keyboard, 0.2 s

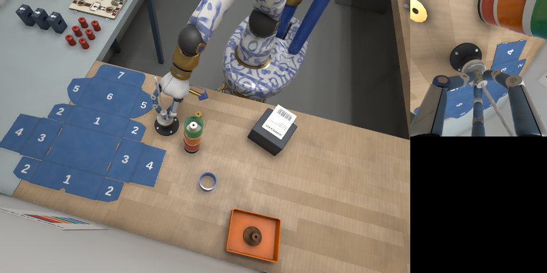R -97 629 356, -34 87 -34, -62 -48 -62, 21, tips 0 -16 144, 17 9 146, -19 9 146. Base. Camera 718, 5 92 39, 100 -5 0

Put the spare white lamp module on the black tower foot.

> z6 thumb 0 -3 -1 index 3 2 0 middle -3 2 0
